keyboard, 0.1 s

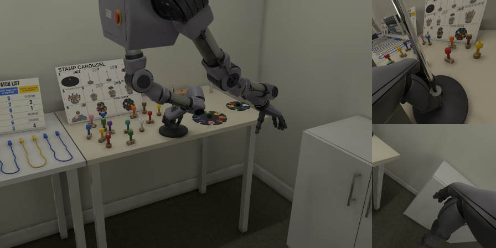R 371 718 1572, 0 100 0, 87 0 49, 96, tips 15 -12 123, 26 105 124, 5 106 125, -16 106 122, -40 102 103. L -54 764 1721, 1 93 36, 100 0 -3, 22, tips 15 -28 124, 22 -66 125, 5 -65 125, -11 -40 59, -27 -38 54. Base. Camera 1608, 0 41 91, 100 -1 0

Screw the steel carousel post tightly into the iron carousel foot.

L> e1 x15 index 0 1 0 ring 0 0 -1
